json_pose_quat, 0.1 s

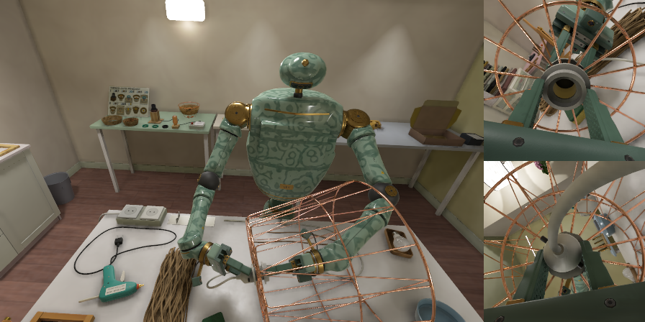R 572 -129 165, 35 94 -1, -25 9 -96, 38. L 561 -64 173, 28 -95 -15, -51 -1 -86, 48. Base. Camera 988 -114 794, -86 -9 -51, -13 99 3
{"right": {"position": [0.572, -0.129, 0.165], "rotation": [0.705, -0.674, 0.220, -0.030], "gripper": 0.038}, "left": {"position": [0.561, -0.064, 0.173], "rotation": [0.076, 0.295, -0.699, 0.647], "gripper": 0.048}, "base": [0.000, 0.000, 0.000]}

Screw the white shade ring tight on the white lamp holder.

{"right": {"rotation": [0.704, -0.675, 0.221, -0.033], "gripper": 0.000}, "left": {"position": [0.560, -0.065, 0.173], "rotation": [-0.078, 0.119, -0.752, 0.643], "gripper": 0.044}}
